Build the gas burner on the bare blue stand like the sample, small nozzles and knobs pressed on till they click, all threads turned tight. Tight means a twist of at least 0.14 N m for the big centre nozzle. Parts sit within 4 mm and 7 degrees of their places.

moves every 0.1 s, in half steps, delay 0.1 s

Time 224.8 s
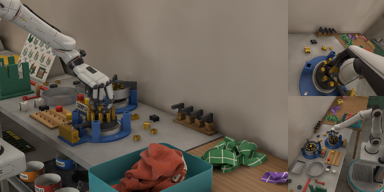C518 R450649677503600499582497444020t520545676i534587678m509586677r486558582l470558574e364533621

R502500503500594503500t502506499m500499500r500502498l500501498
R503500500500594503500t502510498i499495499m500497499
R503502500500596503500t503516496i498493498m500494498r500502499
R504502499500594503500t503515496
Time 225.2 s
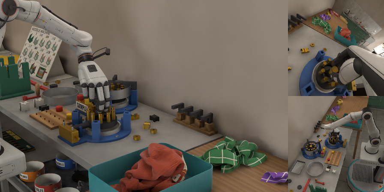C518 R451649677502600497526497403021t520545676i534588678m509586677r486560580l469559572e377542637

R504502499500594503500t504512496i499494498m500495498
R505502497501596502500t504510497i499495498m500496498
R503502498501596502500t504509498m500496499
R504502495501594502500t504512497i499493498m500495498
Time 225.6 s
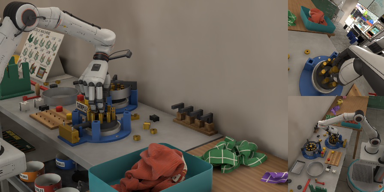C518 R451649678500600496456496410021t520545676i534588677m509586677r486561579l469559572e392552643

R504500495502594503500t504520494i498489497m500492497
R503500493504596502500t504521494m500491497
R503500493503592500500i498489497
R503500493503572500500t504519494
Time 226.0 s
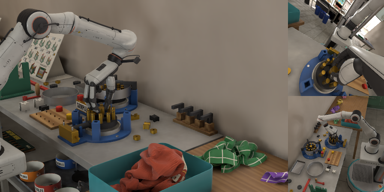C518 R451649677498600497409497460020t520545676i534587678m509586677r486561579l469559572e401556639

R501500494503548500500t503515496i499492498m500494498
R499500496503526500500t501506499i499497499m500498499
R500500497t500499500i500501500m500501500
Ri500502500m500501500
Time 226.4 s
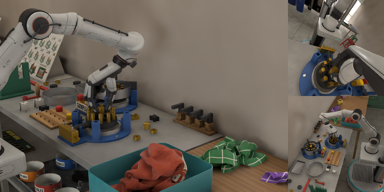C518 R451649677497600499402496482022t520544676i534588678m509587677r486561579l469559572e402555636

Rt501499500i500502500m500502500
Rt501498500i500502500m500502500
Rt501496500i500503500m500503500
Rt500497500m500502500
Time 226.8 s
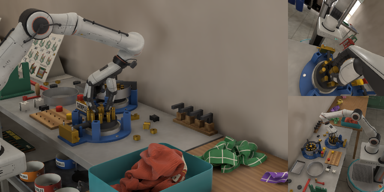C518 R451650677497600499402497482028t521542676i534591678m509591678r486561579l469559572e402555636

Rt500499500
hold
R499498498500498500500
R499496498500486500500
R497494500500468500500
R497496502500438500500
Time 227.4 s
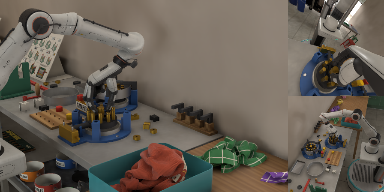C518 R452649677497600499403497477030t521540676i534593678m509592678r486561579l469559572e402555636

R497498502499410498500r501500500l499500500
R497500502499396498500m500501500r501499502l500499502
R494498502497392500500t500499500i500501500m500502500r500499502l501497504
R496498501496390498500r499498508l502496505
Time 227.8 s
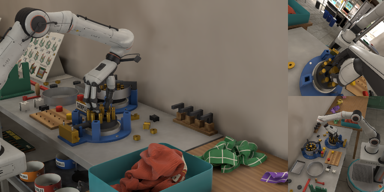C518 R451649677498600499440498420031t521540676i534593678m509592678r487560581l468559573e393552643

R496498501498392497500t501499500r499498506l501498507
R494498499498392497500
R494496499498392497500r500500503l500500503
R496496498499392498500r500500503l501500503
